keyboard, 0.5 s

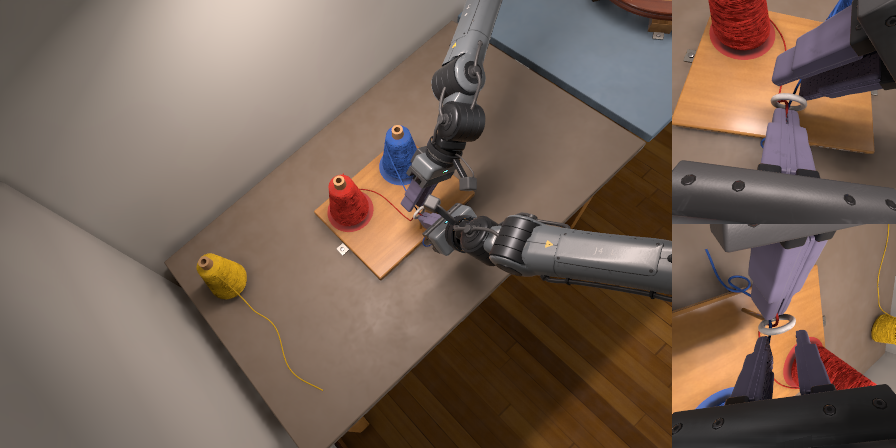R -16 945 467, -48 81 -35, -63 -59 -51, 26. L 10 958 425, -46 71 54, 76 0 65, 1. Base. Camera 1056, -17 90 41, 98 19 0

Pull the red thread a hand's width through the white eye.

R> d39 r34 w34 j1 L> d44 f17 s35 x1
